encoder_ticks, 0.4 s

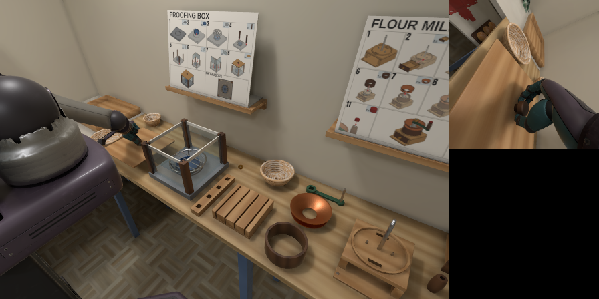R joints -85 97 -52 83 -21 -34 44, 474 431 86, 43 -10 -89, 27 96 2, 25, tips 16 24 124, 24 63 125, 6 65 125, -10 42 56, -22 42 51. Torso joints 963. Base. Camera -16 -493 702, 63 51 -59, 59 -80 -6
1085,3151,1461,2992,1805,1656,2553,25,16,24,124,24,63,125,6,65,125,-10,42,56,-22,42,51,963,0,0,2048

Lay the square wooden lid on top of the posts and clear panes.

1073,2991,1447,3099,1659,1649,2586,10,17,45,118,22,52,122,6,55,121,-11,42,56,-21,42,51,964,0,0,2048
